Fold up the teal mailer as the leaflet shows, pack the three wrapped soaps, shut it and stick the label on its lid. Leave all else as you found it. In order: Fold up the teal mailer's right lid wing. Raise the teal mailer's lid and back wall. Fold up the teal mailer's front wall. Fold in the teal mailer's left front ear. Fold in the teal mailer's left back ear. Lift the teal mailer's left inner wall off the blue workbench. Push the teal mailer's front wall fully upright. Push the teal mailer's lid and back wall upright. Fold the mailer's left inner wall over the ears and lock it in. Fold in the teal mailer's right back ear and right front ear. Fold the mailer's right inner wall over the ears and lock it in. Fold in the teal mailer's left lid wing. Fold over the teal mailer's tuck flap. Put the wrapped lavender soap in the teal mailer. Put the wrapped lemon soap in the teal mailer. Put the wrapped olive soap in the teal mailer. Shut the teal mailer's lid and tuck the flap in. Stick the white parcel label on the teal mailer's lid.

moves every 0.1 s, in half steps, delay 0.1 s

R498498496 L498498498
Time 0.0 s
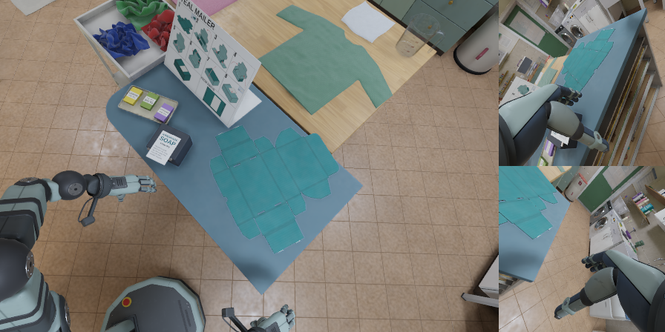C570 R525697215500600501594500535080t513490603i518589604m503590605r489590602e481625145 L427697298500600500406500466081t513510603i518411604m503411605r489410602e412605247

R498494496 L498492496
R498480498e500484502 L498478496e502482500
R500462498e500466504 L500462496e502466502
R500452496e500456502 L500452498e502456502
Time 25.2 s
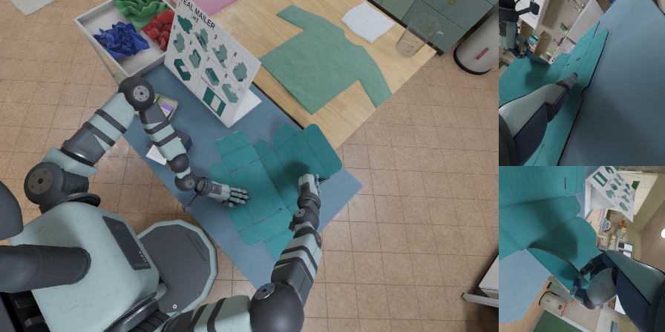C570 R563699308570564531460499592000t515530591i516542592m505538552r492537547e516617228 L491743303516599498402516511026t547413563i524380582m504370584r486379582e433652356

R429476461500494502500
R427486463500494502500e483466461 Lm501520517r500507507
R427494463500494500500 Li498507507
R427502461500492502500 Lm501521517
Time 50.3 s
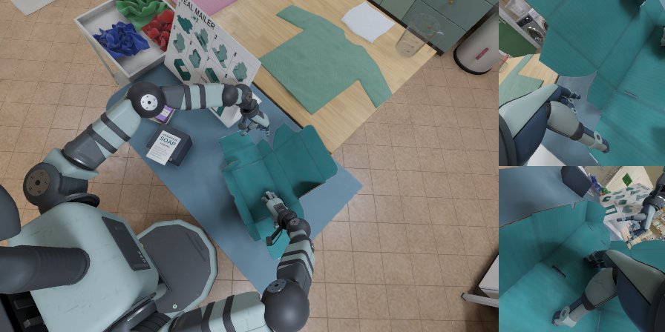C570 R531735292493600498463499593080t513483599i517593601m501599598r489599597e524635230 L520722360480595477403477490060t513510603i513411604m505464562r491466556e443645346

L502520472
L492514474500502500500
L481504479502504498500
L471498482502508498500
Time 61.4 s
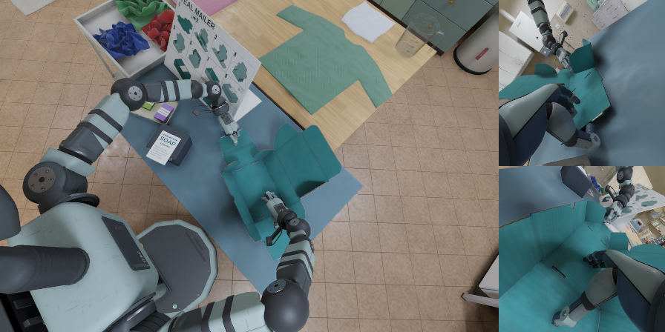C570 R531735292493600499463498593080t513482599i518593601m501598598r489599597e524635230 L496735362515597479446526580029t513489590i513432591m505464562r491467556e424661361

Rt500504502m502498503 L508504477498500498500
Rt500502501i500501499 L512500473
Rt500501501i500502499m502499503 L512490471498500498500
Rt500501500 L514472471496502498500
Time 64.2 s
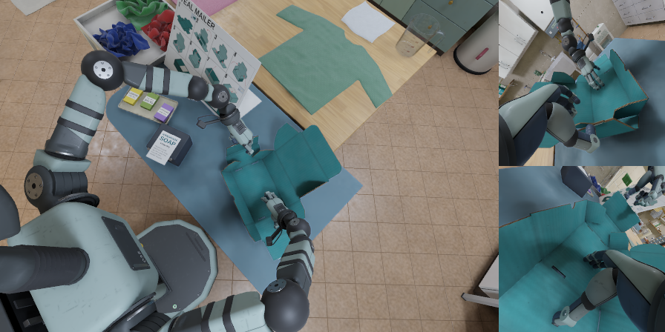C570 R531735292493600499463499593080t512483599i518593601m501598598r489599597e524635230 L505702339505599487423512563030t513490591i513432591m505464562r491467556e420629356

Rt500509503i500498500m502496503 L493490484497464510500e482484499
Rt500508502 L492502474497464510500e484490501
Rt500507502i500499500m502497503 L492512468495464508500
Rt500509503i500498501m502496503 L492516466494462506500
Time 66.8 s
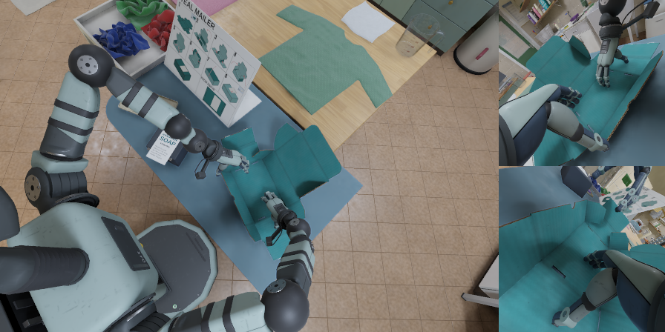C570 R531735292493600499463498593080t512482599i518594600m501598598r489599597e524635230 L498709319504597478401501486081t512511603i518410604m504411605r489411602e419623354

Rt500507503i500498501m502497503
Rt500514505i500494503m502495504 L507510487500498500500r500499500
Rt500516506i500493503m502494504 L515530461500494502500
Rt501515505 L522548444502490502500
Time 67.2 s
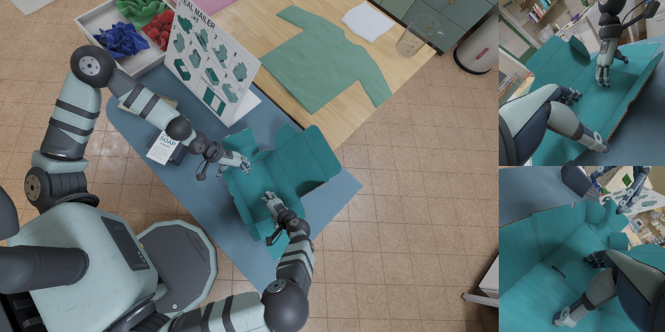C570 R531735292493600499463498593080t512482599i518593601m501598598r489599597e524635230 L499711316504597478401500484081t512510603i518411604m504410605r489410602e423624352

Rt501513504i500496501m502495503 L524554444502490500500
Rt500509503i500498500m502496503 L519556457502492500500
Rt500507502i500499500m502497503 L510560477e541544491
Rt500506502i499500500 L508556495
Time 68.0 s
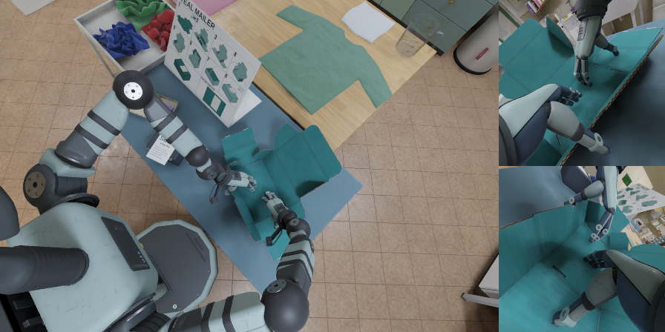C570 R531735292493600499463499593080t512483599i518593601m501599598r489599597e524635230 L506728307501598478402497479081t513515602i518411604m504410605r489410602e439635346

Rt501511504i500497502 L533502516496506522500t499495502
Rt501512504i500496502m502495504 L533506516494508530500t499494502
L529512514494506532500t499492503
Rt501510503i500497500m502496503 L521516511494504526500t498492503
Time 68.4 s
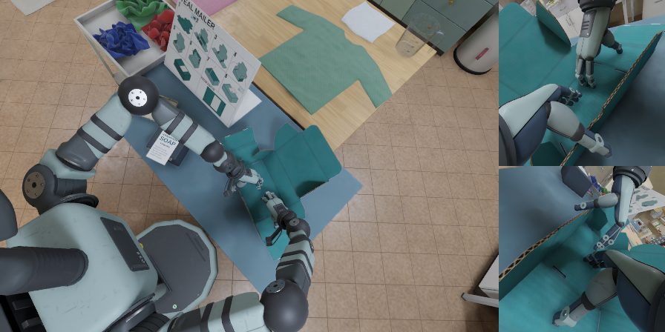C570 R531735292493600499463499593080t512483599i518593601m501599598r489599597e524635230 L512728310479594475405475484081t514515602i518411604m504410605r489410602e444635341

Rt500508503i500499500 L511518507497504516500t498492503
Rt500506502 L504520504498502506500t498490503
Rt501508503i500498501 L502524504498500504500t498487504
Rt501510503 L502524504t497484505
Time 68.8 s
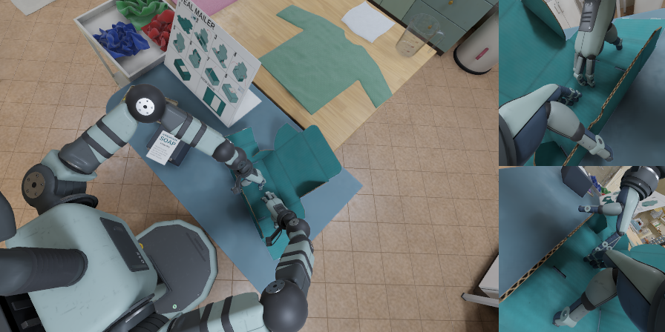C570 R531735292493600499463499593080t511483599i518593601m500599598r489599597e524636231 L512729310474593473406470486081t514519600i518411604m504410605r489410602e447636339

L500524504t497482506
L500524504t497482505
Ri500497501 L500524504500502504500t497481505m499500500
Lt497480505
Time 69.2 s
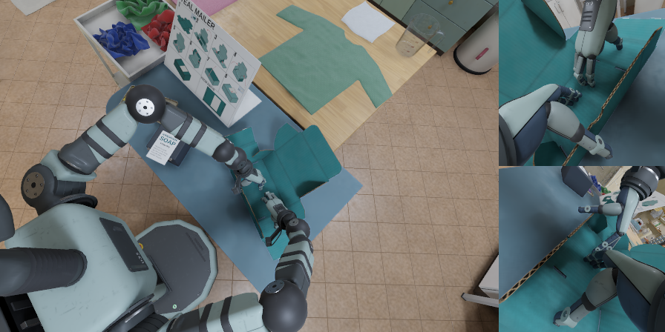C570 R531735292493600498463499593080t511483599i517594601m500599598r489599597e524636231 L512729310474593474406470486081t514514602i518411604m504410605r489409602e447636339

Lt496481505m499500501
R497524490492500507500t501508504i500498501m502496503r500501499 Lt496481505
R501500490494502506500t500499501i500505497m502502500r500505496 L502524506r501501500
R505474490496506506500t501489494i500513492m502508495r500508494 Lt496478505
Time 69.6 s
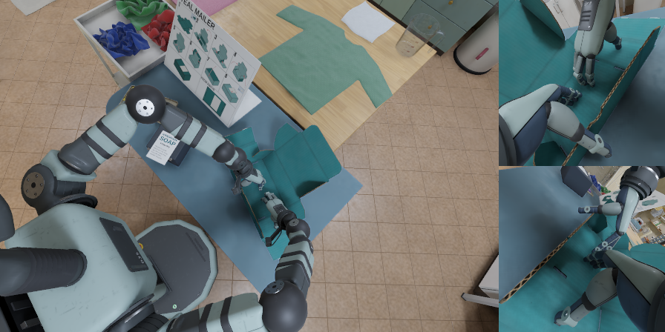C570 R531734291492600497464500593080t509486601i517594601m501600599r489600596e524635230 L512729310474593474406470487081t514516601i518411604m503410605r489410602e447636339

R509452491498510504500t502483489i500516489m502510492r500508494 Lt496476506
R505442488496518504500t500487489m501509493r500508493e490452465 Lt496476505m499502501
R501442482494528504500t502494494 Lt496476505r499500500
R498444476492534507500t502498497m501502499r500503497 Lt496476505
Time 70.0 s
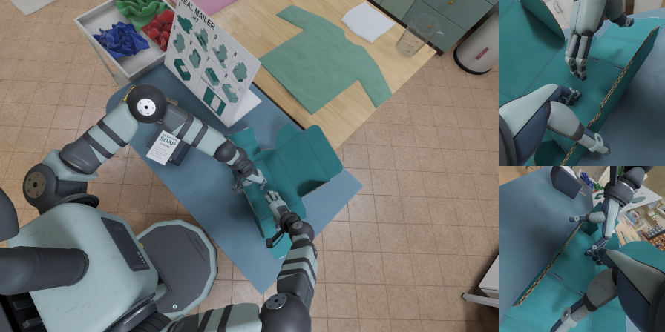C570 R532723288489599496477501597080t511470590i517609590m503610591r489610588e522625223 L513729310474593474406470486081t513512603i518411604m503408605r490410602e447636339

R498448474492536507500 Lt496477504m500504501
R500454474490538507500 Lt497476504
R504462474491538509500 Lt497476504m500505501
R508468473493536511500
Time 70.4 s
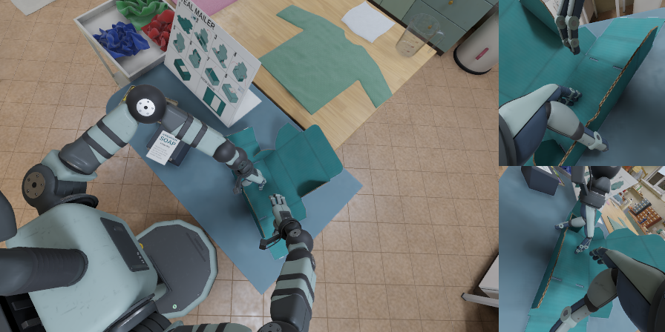C570 R531713282482598494504506600080t513469589i517610590m504611591r489611587e517615215 L512729310474593474406470486081t512507604i518411604m503409605r489410602e447636339

R510476475493534513500
R514482477493536513500 Lt497482503
R516488477495536514500 Lt497484502
R516492477495534514500 Lm500504501
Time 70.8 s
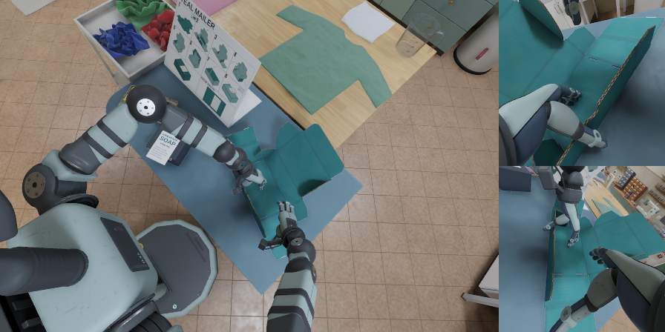C570 R533708276472596496529512595080t513469589i517610590m504611591r489611587e515612208 L513729310475593475405471486080t512503605i518411604m503410605r489410602e447636339

R514494475495534514500 Lt497487501m500504501
R514492475495536514500 Lt498492501
R514494475495536514500 Lt498496500
R512492477493534515500 Lt498498500m499500501r500499500
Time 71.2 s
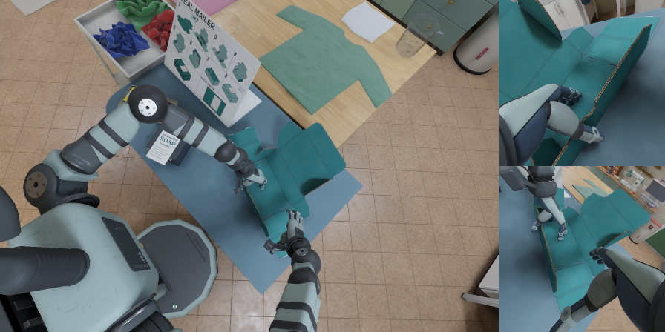C570 R536706271461592502551520584080t513469589i517610590m504611591r489611587e514611203 L514730310475594475405471486075t512499606i518411604m504413605r489411602e447636339

R512494477493534515500 Lt499500500
R517496485495534514500 Lt499502500m499499501
R526504498499534516500 L490522503496500506500t499502499m499498501
R535512520501532516500 Lt499502499r501498500
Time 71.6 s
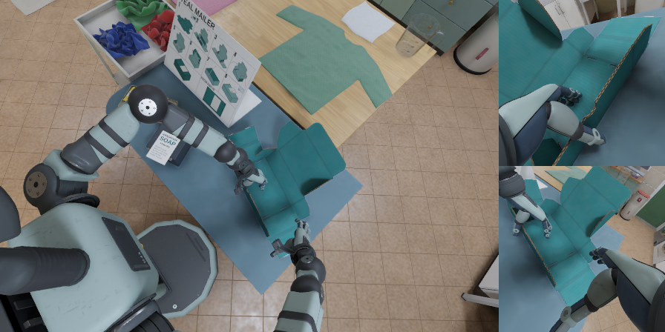C570 R540705268453587510567529568080t513469589i517610590m504611591r489611587e514611200 L514730310475594475405471486078t512503605i518411604m504414605r489411602e447636339

R547524541503532518500 Lt499502499m499497501r501497500
R552532559507528516500 Lt499503499m499495501
R549540565509524513500 Lt499503499
R532546562507520512500 Lt500503499m498494500r500495499
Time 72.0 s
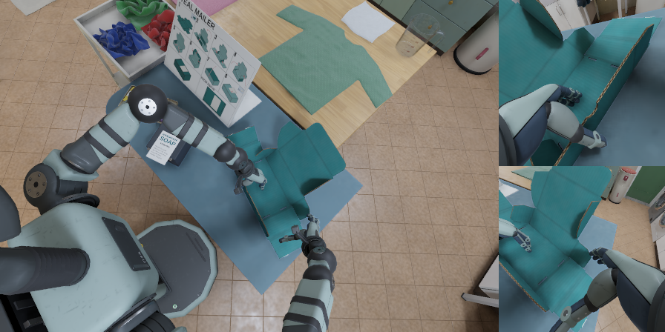C570 R549711279446581524576535554080t513469589i517610590m504611591r489611587e521621208 L514730311476594475405472486081t512506604i518411604m505414606r490412603e447636339

R512552551505514508500 Lm497493500
R493556541 Lt500500499m497492499
R480556531 Lt500499500m497491499r499494498
R470546528500500502500 Lm497491499
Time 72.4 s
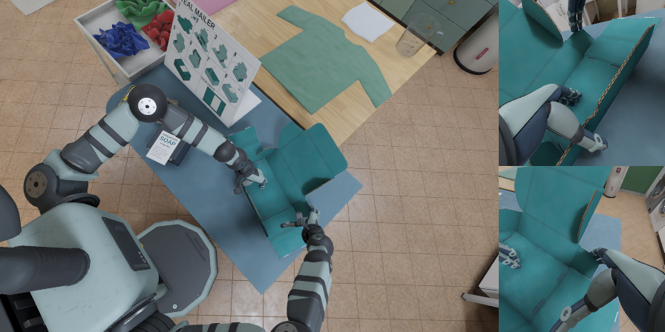C570 R551722287446579530579536549080t513469589i517610590m502618586r489613586e525629215 L514730310476594475405472486081t513507603i518411604m504414606r490412603e447636339

R458530527m502492505 Lm497490499r500494498
R451510523m503487509r503495505
R457492513m502493504r505489510 Lm498488498r500494498
R462484503m500499501r507485513
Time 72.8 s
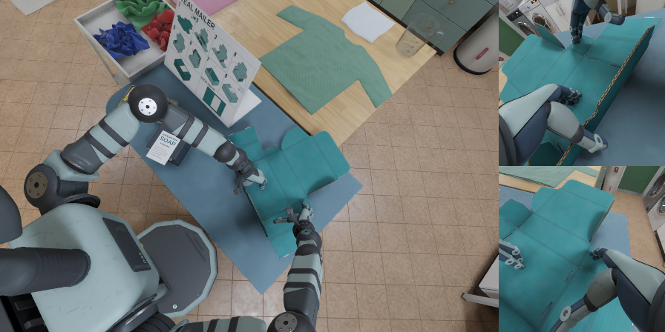C570 R543724291445578530579537549080t513469589i517610590m504609592r489614586e524629218 L514730310477594475405472486081t513507603i518411604m504414606r490407601e447636339

R477478492m500502499r501497502 Lt500499500m497488498
R479480487502500500500 Lm497488498r499499500
R475486490502502496500 Lm497487499r499500500
R471494492501504492500e495488482 Lr499501500
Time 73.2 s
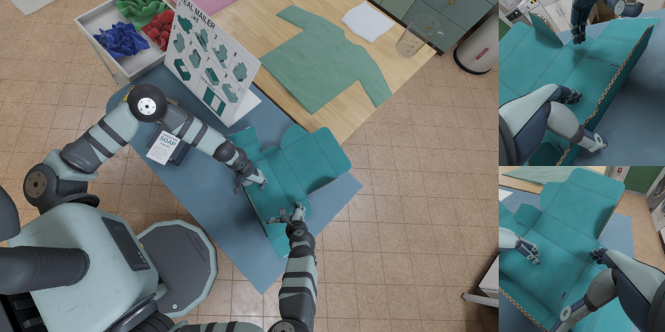C570 R538720289446578530579536549080t513469589i517610590m504611591r490610588e523625214 L513730310476594475405472486081t513507603i518411604m503413605r490406601e447636339

R474498494503506490500 Lm497486498
R478502496503510488500 Lr500502501
R484506497503512486500 Lm497485498r500502501
R486512499503512482500 Lr501503501
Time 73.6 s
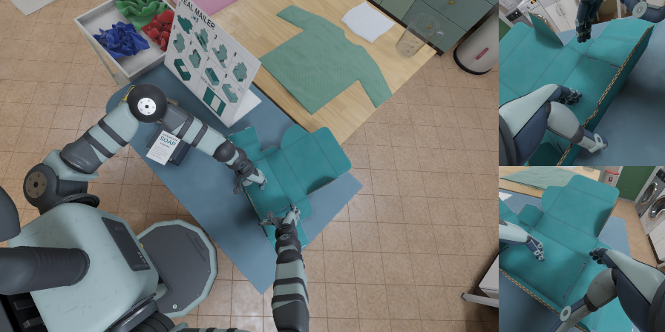C570 R533720287455582536585527545080t513469589i517610590m504611591r490610588e522623212 L514730310476594474405472486081t513507603i518411604m503413605r489407601e447636339

R486514501502512478500 Lm497484497
R488514503502514478500
R490512503503512480500 Lm497483497
R494512502503510482500
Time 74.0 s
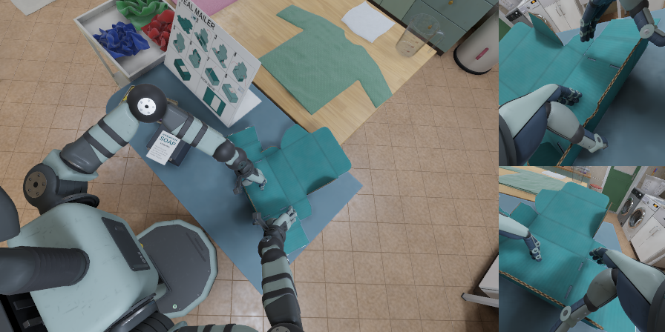C570 R531723288474587542593510536080t513469589i517610590m504611591r490610588e522623216 L513730310476594474405472486081t513507603i518411604m503413605r490410602e447636339

R496512504503508484500 Lm497482496
R498510504503506490500
R500506502502504496500
R500502502 Lm497481496
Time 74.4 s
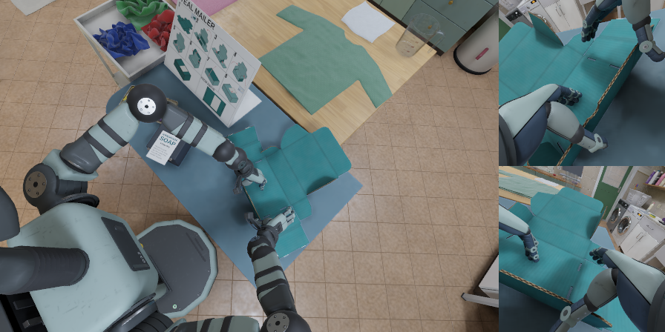C570 R531725288481588544594504533080t513469589i517610590m504611591r490610588e522624219 L513730310476594474405472486081t513507603i518411604m503412605r490410602e447636339

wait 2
Lm497480495
hold
R504502502
R506504502 Lm497479495
hold
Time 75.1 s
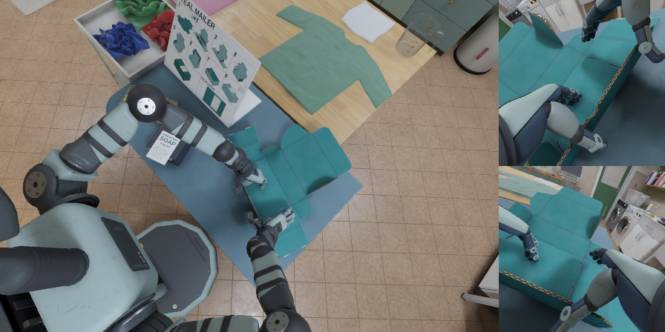C570 R531725288481588544595504532080t513469589i517610590m504611591r490610588e522625220 L513730310476594474405472486081t513507603i518411604m503412605r490410602e447636339

R502502500
Rt499500500
Lm496479494
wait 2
Rt499500500
Lm496479494
L494520502t499495502i500501500m498487497r500501500
L490508501t499494502i500504501m499500500r500505500
L488492499i500507501m500507500r500508500
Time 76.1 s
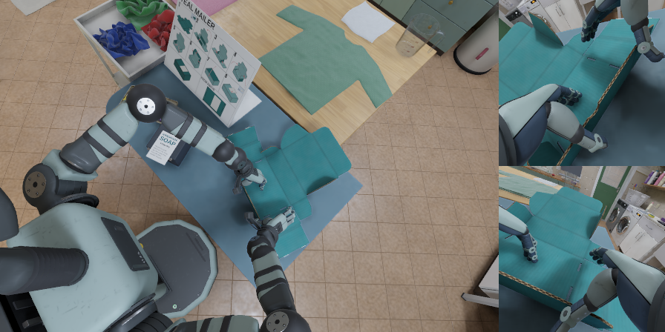C570 R531725288481588544595504532080t513469589i517610590m504611591r490610588e522625219 L513730310476594474405472486081t513505604i518412604m504411605r490411602e447636339

L488466501t500498501i500509501m500513501r500510500
L488438503i500511500m500513500r500510500
R494498498500500498500 L486426507500502500500t500501500i500511500m500511500r500511500
L487426511500504498500t500502500i500510500m500510500r500510500
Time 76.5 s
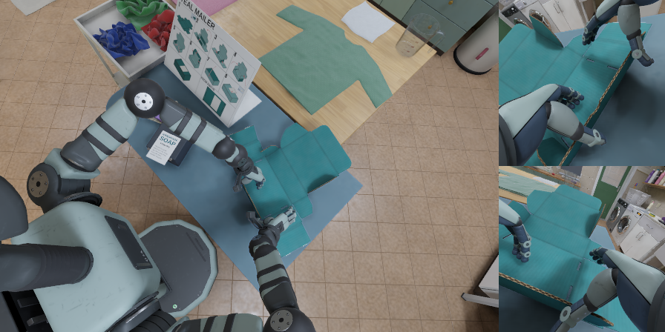C570 R532725289481588544595504532080t513469589i517610590m504611591r490610588e522624219 L511721311473593474406469487067t513502605i518423605m503422605r490423602e443628340

L489438519500510496500t500502499i500504500m500505500r500505500
L492454529501516492500i500504500m500505500r500504500
R498500500 L491470537503522488500t500491501i500504500m500502500
L489482541503528484500t500499500i500501500m500501500r499500500e466502532
